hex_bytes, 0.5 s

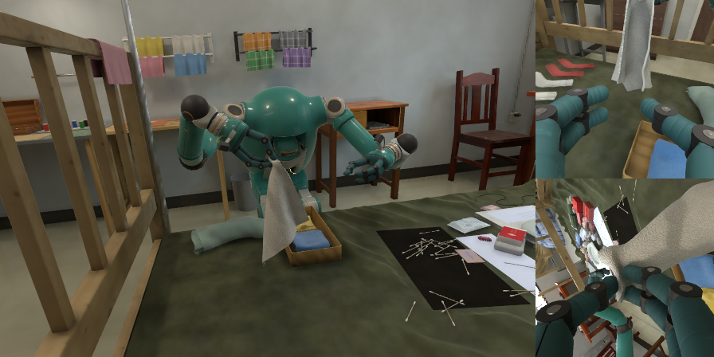R -11 213 788, 78 62 -6, -58 77 27, 2, tips 0 -13 146, 12 6 147, -12 5 147. L 244 301 875, -85 24 -46, -48 0 88, 30, tips 0 24 145, 12 -23 146, -12 -23 146. Base. Camera 597, -2 32 95, 100 6 0

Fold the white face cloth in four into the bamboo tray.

78081C7ED7D375076DFFF8008008008008008008008008007928919387D88A7800C2A800800800800800800800800800800800800
